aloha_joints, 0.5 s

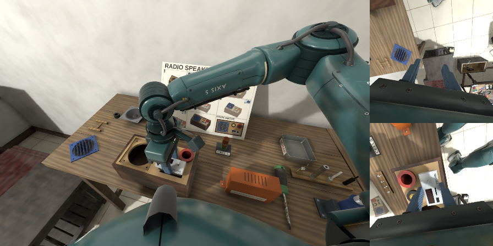R joints 102 12 -102 112 -79 80 -149, 322 5 953, -4 -6 -100, -91 41 1, 39. L joints 135 90 -114 113 98 -109 67, 332 441 1064, 0 0 -100, -67 74 0, 52. Torso joints 390. Base. Head -7 45. Camera 110 -10 1320, 70 -8 -71, -12 -99 0
[2.348, 1.579, -1.983, 1.977, 1.714, -1.908, 1.164, 0.47, 1.783, 0.209, -1.781, 1.953, -1.384, 1.401, -2.598, 0.35, 0.390, 0.000, 0.000, 0.000, -0.118, 0.783]

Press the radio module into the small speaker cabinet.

[2.347, 1.578, -1.984, 1.975, 1.714, -1.906, 1.164, 0.47, 1.757, 0.245, -1.811, 2.018, -1.481, 1.332, -2.565, 0.00, 0.389, 0.000, 0.000, 0.000, -0.117, 0.782]
